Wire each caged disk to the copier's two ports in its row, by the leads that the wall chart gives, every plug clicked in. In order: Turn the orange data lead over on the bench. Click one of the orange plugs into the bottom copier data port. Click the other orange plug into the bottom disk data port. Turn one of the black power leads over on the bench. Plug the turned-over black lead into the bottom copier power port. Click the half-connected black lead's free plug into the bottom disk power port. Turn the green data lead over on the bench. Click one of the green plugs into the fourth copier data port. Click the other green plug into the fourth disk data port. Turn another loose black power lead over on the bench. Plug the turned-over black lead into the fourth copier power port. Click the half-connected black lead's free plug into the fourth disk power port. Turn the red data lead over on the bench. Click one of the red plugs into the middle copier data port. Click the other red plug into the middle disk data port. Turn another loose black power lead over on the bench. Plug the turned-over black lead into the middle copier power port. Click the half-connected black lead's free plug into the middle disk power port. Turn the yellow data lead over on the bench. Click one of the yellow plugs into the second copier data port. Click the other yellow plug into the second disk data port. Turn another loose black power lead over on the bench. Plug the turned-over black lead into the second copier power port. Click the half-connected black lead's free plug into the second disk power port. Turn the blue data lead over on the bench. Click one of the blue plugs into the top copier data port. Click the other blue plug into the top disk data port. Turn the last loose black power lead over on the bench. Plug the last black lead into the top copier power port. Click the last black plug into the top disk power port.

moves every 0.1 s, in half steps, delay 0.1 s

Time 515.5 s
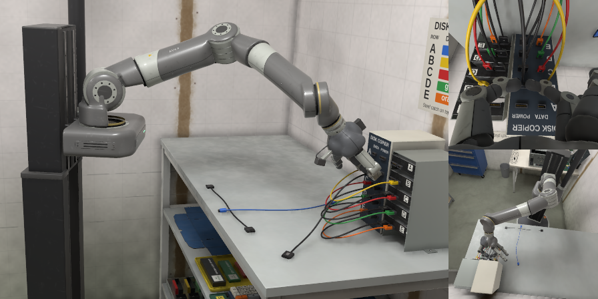C515 R605610618564574518472500596006t500485658i530624657m500514660r470624657e502531680

R516502507t500498501
R518502508
R521500509m500500501
R523500510t500499501i500499501m500498500r500499501
R527500513t500502500i500496503m500493498r500495504
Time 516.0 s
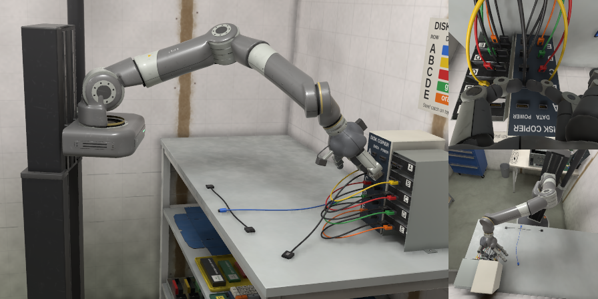C515 R605610617564575518472500596006t500486656i530625657m500516659r470624657e502532679

R529500514t500505498i500494505m500489495r500493506
R528500515t500506498i500492506m500487495r500492506
Ri500492506m500490496r500492506
R524498516t500503500i500492506m500492497r500492506
R518498512i500492505m500493498r500492505
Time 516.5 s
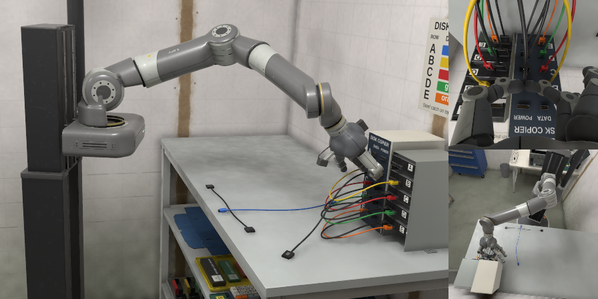C515 R606611617564575518473500596000t500489654i530614665m500511656r470613666e503533679

R508496510t500501501i500492505m500494499r500492505
R499494507i500492505m500495499r500492505e497498510
R489488504t500500501i500496502m500497499r500497502
R483484500t500495502i500507496m500504501r500507496
R481480497t500489502i500513492m500511502r500517488
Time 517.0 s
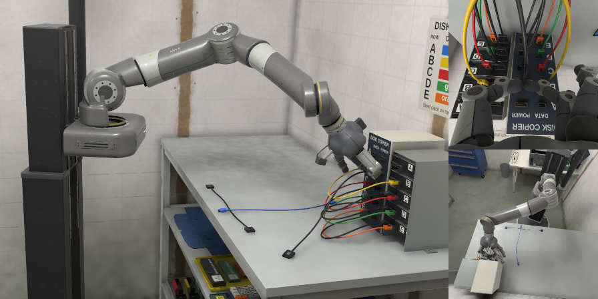C515 R605609618564574519472500596000t500487656i530605670m500510658r470605671e502531680

R484482493t500488502i500518488m500513503r500518487
R493492494t500490501
hold
R500500500m500502500
R499500503
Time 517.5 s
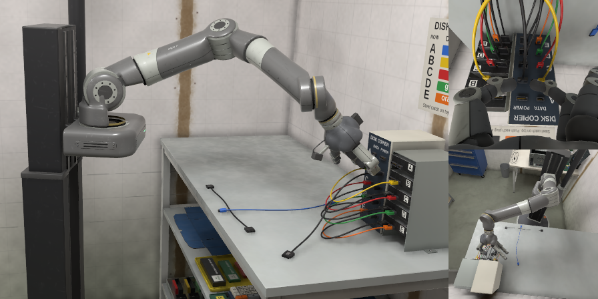C515 R602606617564574519472500596025t500475658i530624658m500523660r470624657e501528680

Ri500501499
R497494499
R490484497
R480470493
R470456490i500502498
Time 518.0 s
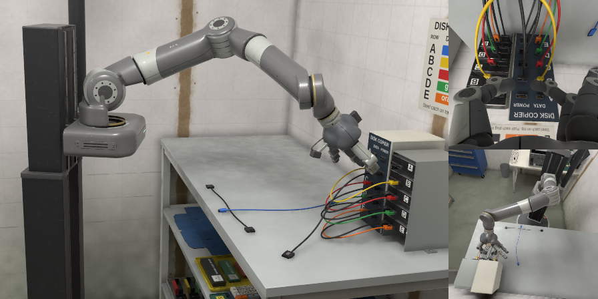C515 R600603616564574518472500596026t500474658i530623658m500523660r470624657e499525681

R460454482
R453458474e483468494
R446478463500498504500
R444504458498494512500
R445526453495490519500
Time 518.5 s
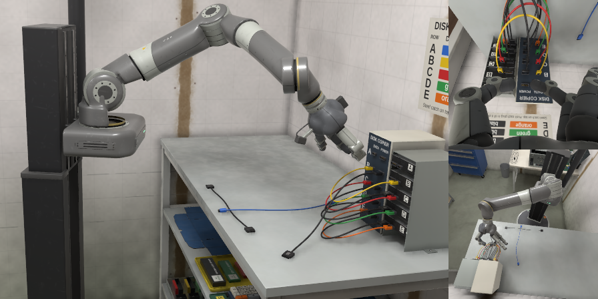C515 R586595608562577519471500596026t500474658i530623659m500523660r470624657e495518678

R446540453492486529500
R450546456489480537500
R452550457488478544500
R455550458484478545500
R458552461482476546500
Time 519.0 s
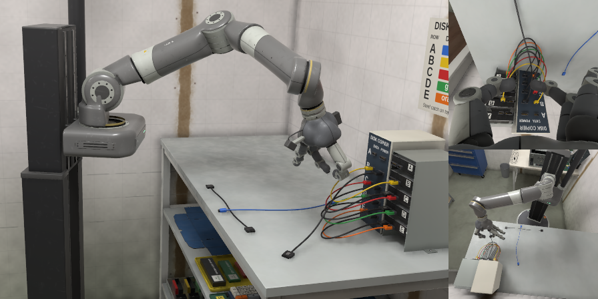C515 R571608596528594517454498589026t500474658i530623659m500523660r470624657e500525666

R460552464479476545500
R462554466477478544500
R464554469476478542500
R467552472475478540500
R471552475473476539500
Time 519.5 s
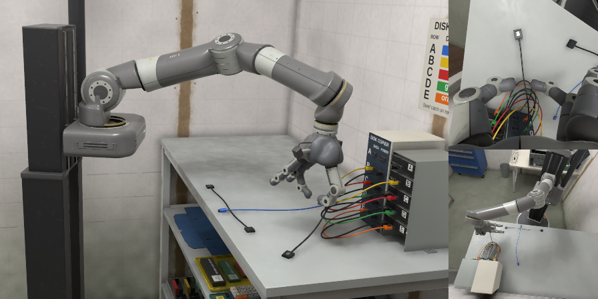C515 R561621587490600500439494579026t500474658i530623659m500523660r470624657e505538663

R473554481470476538500
R476556484469478536500
R476556484469478536500
R479556485472480531500
R482552488474482526500
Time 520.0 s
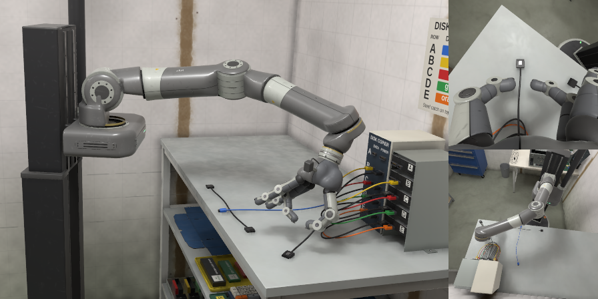C515 R552637580459585466425490565026t500474658i530623659m500523660r470624657e510561670

R486542493478486520500
R491530495486490514500
R494518496492494507500
hold
hold
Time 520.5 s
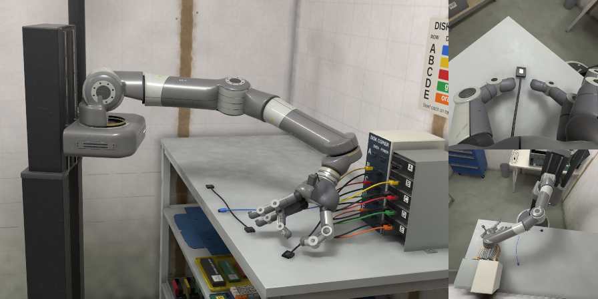C515 R550644578453575453421488560026t500474658i530623659m500523660r470624657e510570674

hold
hold
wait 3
Re501516502
Re499532507
Re497534508
